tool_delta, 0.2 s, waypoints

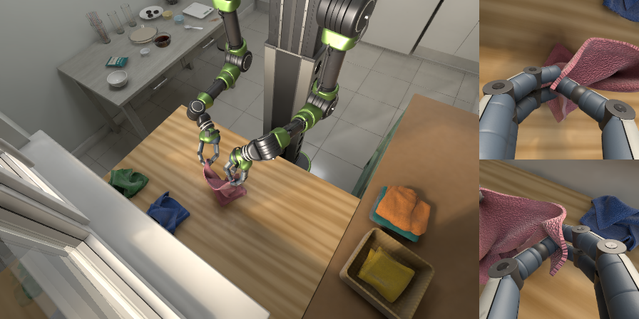R -199 887 538, -12 41 -90, -98 -18 5, 0, tips 0 -7 146, 12 4 147, -12 5 147. L -89 887 455, -36 88 -30, -84 -17 52, 0, tips 0 5 142, 12 -7 144, -12 -7 144. Base. Camera 1833, -6 85 53, 100 7 0

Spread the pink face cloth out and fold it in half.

R509516486498497502500t500525486i500481490m500481490 L505501483498507510500t500488494i500510495m500511495 B500500500
